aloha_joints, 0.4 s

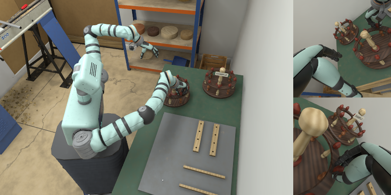R joints 113 7 -83 54 93 -77 85, 582 179 993, 1 0 -100, 97 26 1, 13, tips 13 25 105, 20 49 106, 5 51 106. L joints 62 127 -30 123 131 -74 52, 401 370 1147, 0 0 -100, -100 0 0, 81, tips 13 10 103, 18 -89 104, 3 -90 105. Torso joints 208. Base. Camera 412 -739 2014, -3 66 -75, 100 -4 -8
[1.076, 2.209, -0.520, 2.150, 2.284, -1.291, 0.913, 1.00, 0.013, 0.010, 0.103, 0.018, -0.089, 0.104, 0.003, -0.090, 0.105, 1.974, 0.117, -1.444, 0.940, 1.629, -1.352, 1.479, 0.16, 0.013, 0.025, 0.105, 0.020, 0.049, 0.106, 0.005, 0.051, 0.106, 0.208, 0.000, 0.000, 0.000]

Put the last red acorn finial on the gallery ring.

[1.077, 2.209, -0.520, 2.150, 2.284, -1.291, 0.913, 1.00, 0.013, 0.010, 0.103, 0.018, -0.089, 0.104, 0.003, -0.090, 0.105, 1.963, 0.114, -1.451, 0.944, 1.616, -1.342, 1.484, 0.12, 0.013, 0.027, 0.104, 0.019, 0.048, 0.105, 0.005, 0.050, 0.105, 0.208, 0.000, 0.000, 0.000]
